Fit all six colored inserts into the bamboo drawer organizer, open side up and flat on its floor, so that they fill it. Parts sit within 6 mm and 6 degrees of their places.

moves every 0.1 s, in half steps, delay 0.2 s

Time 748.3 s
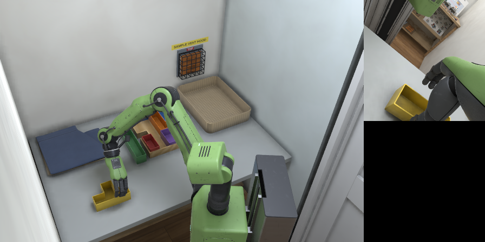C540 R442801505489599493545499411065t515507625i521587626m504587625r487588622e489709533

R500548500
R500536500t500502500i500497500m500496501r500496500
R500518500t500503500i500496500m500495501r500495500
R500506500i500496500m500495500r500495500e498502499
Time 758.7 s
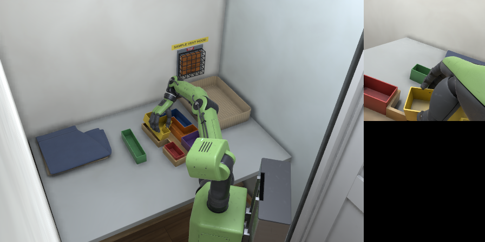C540 R484798592507591460419482445042t507518623i520574626m504577625r488579622e530746566

R500468500498500499500
R498458499
R498462499
R500478500
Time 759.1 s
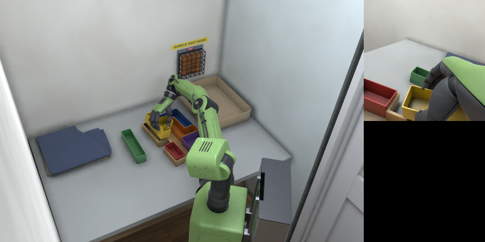C540 R484794592507591459419481445043t512517624i520574626m504575625r488576622e530745565

Rt504544484m500485495r500495499
hold
hold
Rt502544484r501495499
hold
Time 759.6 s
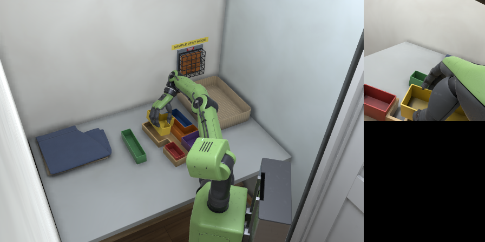C540 R484790593507591459419481445043t514517624i520574626m504574625r487575622e529744565

hold
hold
R514500508500504494500t502544484
R531500519501506487500
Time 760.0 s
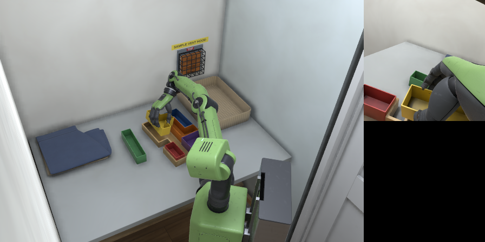C540 R484790592507591459419481445043t512517624i520574625m503574625r488575622e529744565

R547504529501510481500
R555508530502510477500
R549508528505508481500
R537504521505506487500
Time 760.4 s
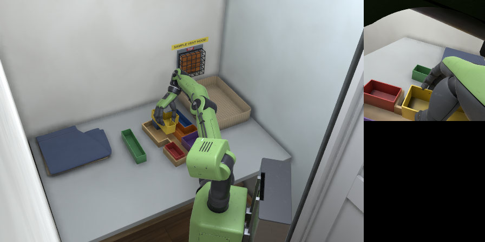C540 R491791597514590459414490450042t510517624i520574625m503575625r488576622e528746565

R520500510
R507498503
R500498500501500498500t503544485
hold
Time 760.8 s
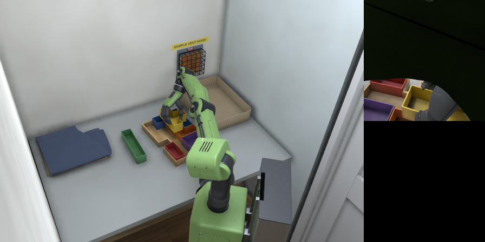C540 R498792600519590460412498453042t510517624i520574625m503575625r488576622e527749566

R496500499
R478500489499498502500
R459500480497496503500i500477493r501494499
R448500480500496500500
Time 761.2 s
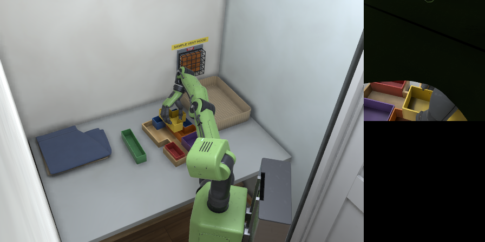C540 R498792600520590460412498453042t508516624i520573625m503575625r488576622e527749566

R447500486506498496500
R466500493
R488498498503500499500
hold
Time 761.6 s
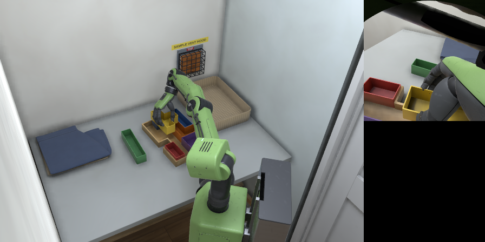C540 R488792597522590462413500451042t507516624i520573625m504575625r488576622e524746565

hold
R498500499
hold
B500500504
